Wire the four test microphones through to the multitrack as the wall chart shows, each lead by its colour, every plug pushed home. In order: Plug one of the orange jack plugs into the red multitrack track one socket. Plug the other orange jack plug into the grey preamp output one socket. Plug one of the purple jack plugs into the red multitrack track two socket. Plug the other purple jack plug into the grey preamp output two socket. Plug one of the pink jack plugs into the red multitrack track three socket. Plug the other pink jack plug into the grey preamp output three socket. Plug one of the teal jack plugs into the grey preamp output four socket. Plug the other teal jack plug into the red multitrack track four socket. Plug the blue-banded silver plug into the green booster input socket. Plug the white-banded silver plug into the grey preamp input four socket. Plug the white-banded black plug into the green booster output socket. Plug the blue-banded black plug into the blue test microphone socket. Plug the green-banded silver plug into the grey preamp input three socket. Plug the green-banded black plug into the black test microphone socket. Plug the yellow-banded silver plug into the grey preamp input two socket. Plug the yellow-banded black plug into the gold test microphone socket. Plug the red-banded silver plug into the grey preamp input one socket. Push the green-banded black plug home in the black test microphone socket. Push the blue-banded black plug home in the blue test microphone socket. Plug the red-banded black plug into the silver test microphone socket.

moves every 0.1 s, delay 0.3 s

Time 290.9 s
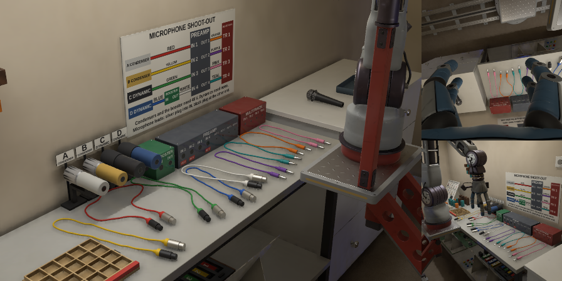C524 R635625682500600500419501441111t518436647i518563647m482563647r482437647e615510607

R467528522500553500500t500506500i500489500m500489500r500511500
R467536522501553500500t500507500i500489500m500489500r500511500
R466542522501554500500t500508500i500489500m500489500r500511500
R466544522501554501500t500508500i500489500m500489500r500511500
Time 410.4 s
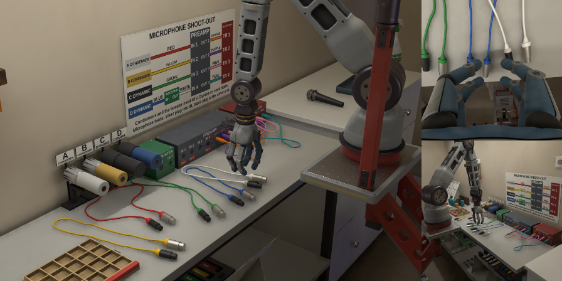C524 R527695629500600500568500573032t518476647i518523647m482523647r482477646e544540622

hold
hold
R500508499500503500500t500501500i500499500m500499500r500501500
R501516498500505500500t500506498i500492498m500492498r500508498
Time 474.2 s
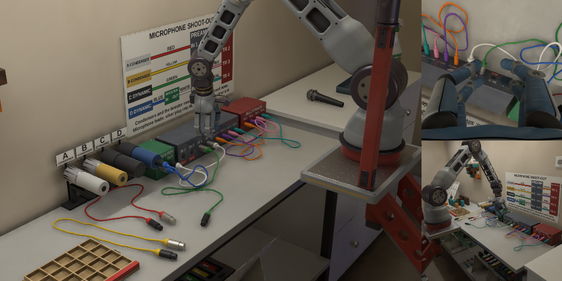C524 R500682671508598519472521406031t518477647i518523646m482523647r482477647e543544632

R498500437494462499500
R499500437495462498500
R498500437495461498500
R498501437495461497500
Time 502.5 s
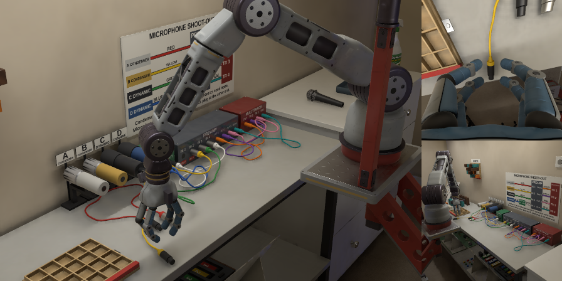C524 R469701547500600500578500562028t519478646i518522646m482521647r482478646e524564565

R500523499
R500515500
R500508500
hold
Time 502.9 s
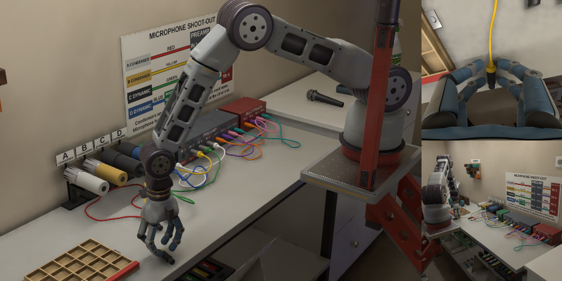C524 R469711546500600500578500562024t519479646i518519646m482519646r482481646e521570564

R500501500
hold
hold
Rt500503500i500497500m500497500r500502500
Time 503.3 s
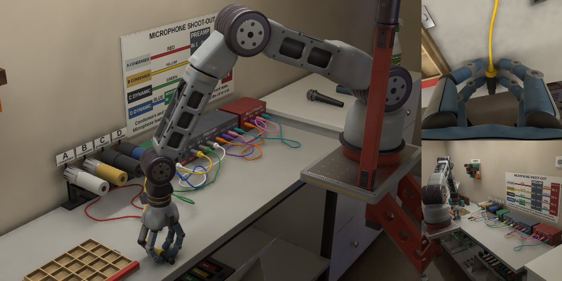C524 R469714546500600500578500562026t519479646i518521647m482521646r482479646e520573563

Rt500504500i500495500m500496500r500504500
Rt500504500i500495500m500496500
Rt500504500i500495500m500496500r500504500
Rt500504500i500495500m500496500r500504500
Rt500504500i500495500m500496500r500504500
Rt500504500i500495500m500501500r500499500
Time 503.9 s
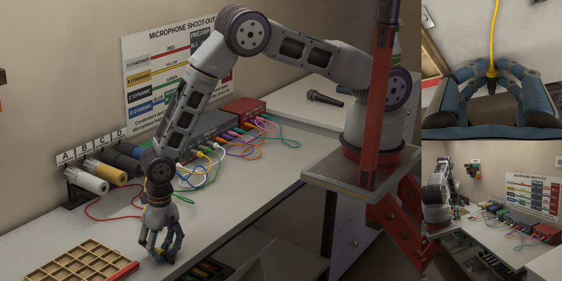C524 R469714546500600500578500562018t519483646i518516647m482517646r482482646e520573563

Rt500504501i500495500m500501500
Rt500504501i500495500
Rt500505500i500499500
Rt500505498i500493497m500493498r500507498
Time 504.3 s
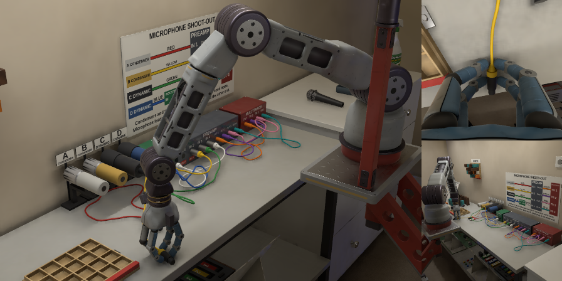C524 R469714546500600500578500562007t519488646i518511647m482517647r482483647e520573563

Rt500512494i500481491m500481493r500519493
Rt500519489i500471483m500472486r500528486
Rt500522488i500468481m500469484r500531484
Ri500468481
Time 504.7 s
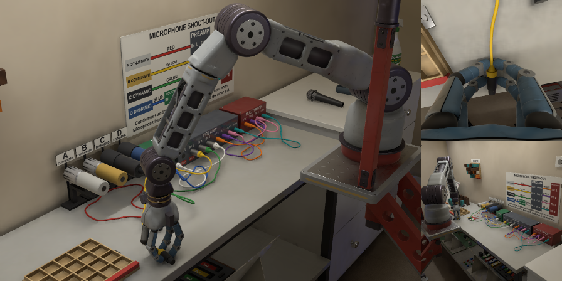C524 R469714546500600500578500562003t519491647i518510647m482515646r482484646e520573563

Rm500469484
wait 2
R500493500
R500486500
R500476500
R500469501500498500500
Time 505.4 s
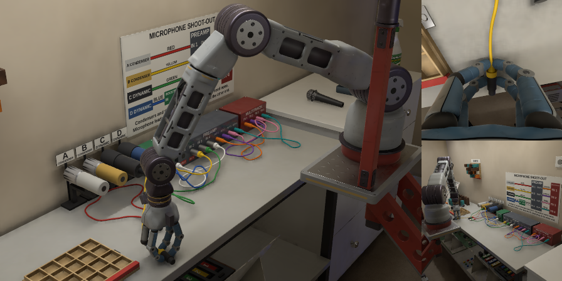C524 R470714546500600500578500562002t519491646i518509646m482514646r482485646e520573563

R499462503500493500500
R497461507500485500500
R495464513500472500500
R494470518500461499500
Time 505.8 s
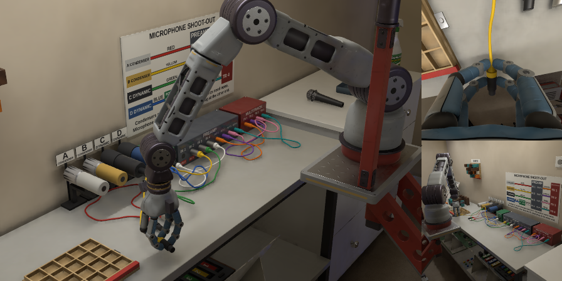C524 R469703546500600500577500564002t519491646i518509646m482514646r482485646e523566564

R492481522500452499500t500522488i500467480m500469483r500531484
R490490525500447500500
R490497526500444500500
R491499526500443500500
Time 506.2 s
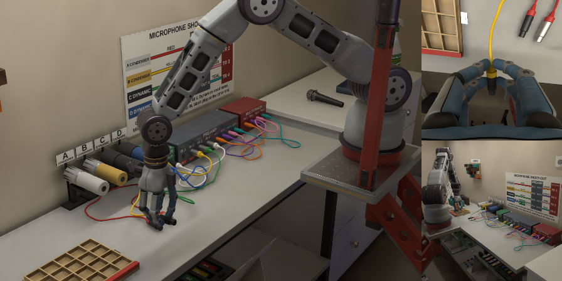C524 R467688554500600500533500594001t519491646i518509646m482514646r482485646e528556571

R491500525500444500500
R491500525500444500500
R490500525500444500500
R491500526500443500500
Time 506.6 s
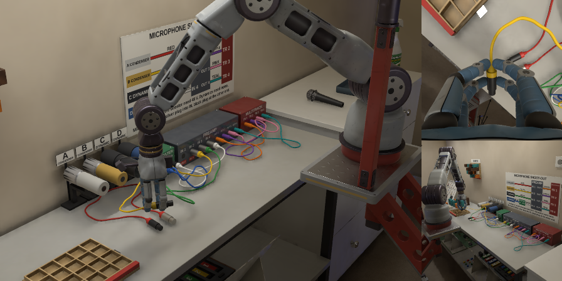C524 R463687563500600500463500593001t519491646i518509646m482514646r482485646e527556575

R491500526500444500500
R491500526500444500500
R490500526500444500500
R490500526500444500500
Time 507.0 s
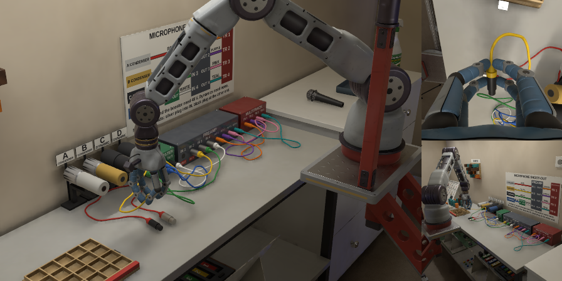C524 R459687574500600500407500538001t519491647i518509646m482514646r482485646e525557582

R490502525500447500500
R489502523500453500500
R490504519500464500500
R492505514500476500500
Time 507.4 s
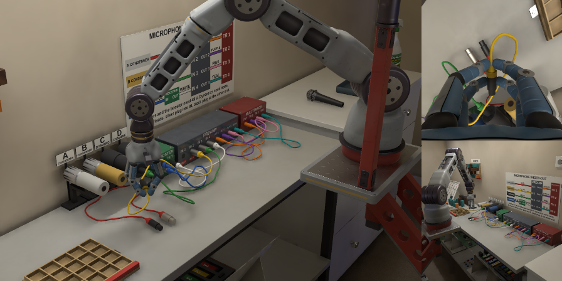C524 R455687585500600500408500460001t519491647i518508646m482514646r482485646e523558588

R495505508500487500500
R496503504501495500500
hold
R500501500500500500500
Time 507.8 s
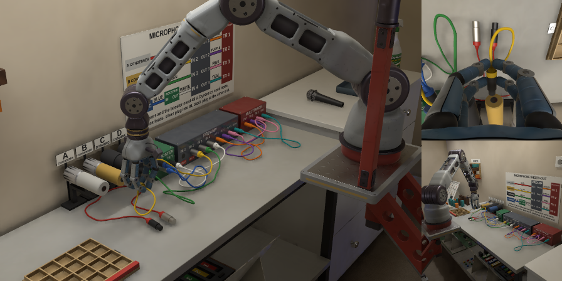C524 R452689592500600500436500423001t519491647i518508646m482514646r482485646e521562593

hold
hold
R498500502
R496500503
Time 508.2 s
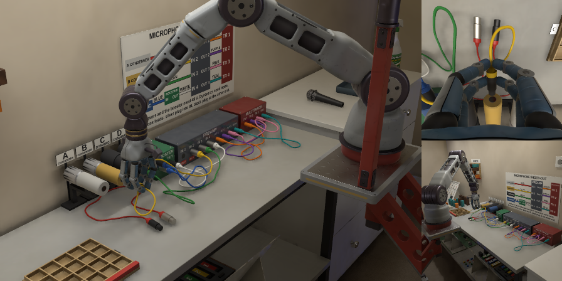C524 R451690593500600500438500421001t519491647i518508646m482514646r482485646e520563593

R494501505499499499500
R493500505
R492500506
R492500505
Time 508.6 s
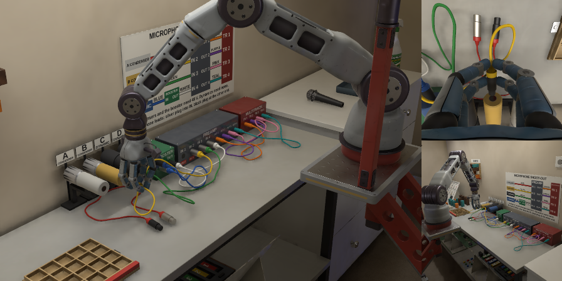C524 R450690594500600500438500421001t519491647i518508646m482514646r482485646e519564594

R493501505
R495500504
hold
hold
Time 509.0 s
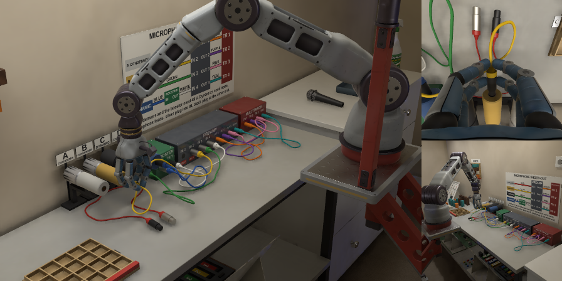C524 R446690596501600499439500421001t519491647i518508646m482514646r482485646e518567595

R499500501
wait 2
R497500502
R495500504
R492500506
R491499507
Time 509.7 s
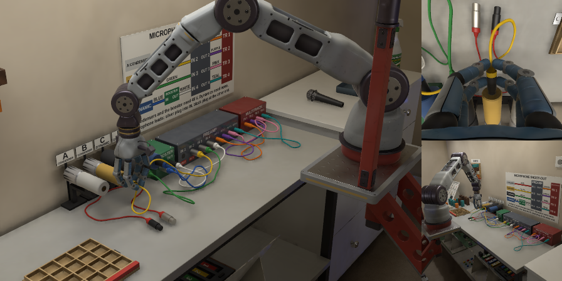C524 R446690596501600499439500421001t519491647i518508646m482514646r482485646e518567596

R490499508
R490499508
R492499506
hold
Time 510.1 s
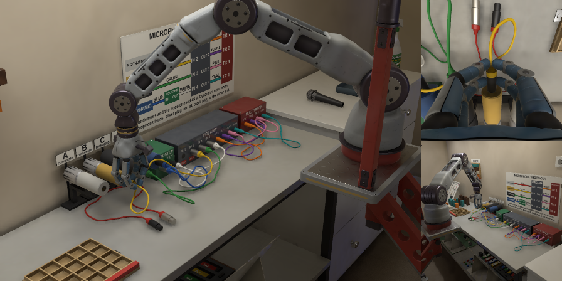C524 R444690598501600499439500421001t519491647i518508646m482514646r482485646e517569597

hold
R495500504
R497500502
R499500500
R501500499
